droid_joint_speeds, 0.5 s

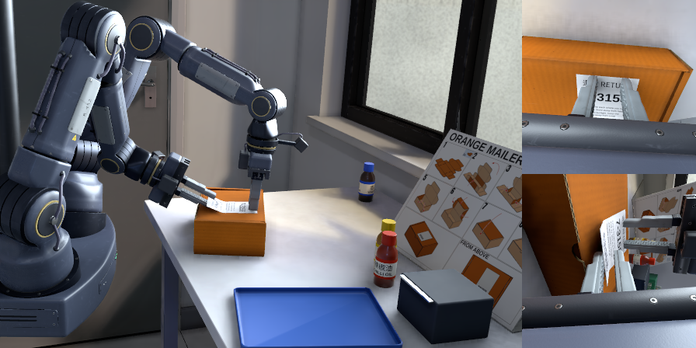R joints -60 41 4 128 -100 68 56, 386 41 894, 91 -5 -42, 42 -2 91, 12. L joints -35 42 -16 79 -7 73 23, 487 36 891, -8 1 -100, -5 -100 0, 28. Torso joints 399. Base. Camera 389 -1244 1328, 8 96 -28, 100 -7 5

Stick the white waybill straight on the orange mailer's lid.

[-0.11, -0.03, 0.08, 0.05, 0.16, 0.08, 0.02, 1.00, 0.00, 0.00, 0.00, 0.00, 0.00, 0.00, 0.00, 0.75, 0.000, 0.000, 0.000, 0.000]
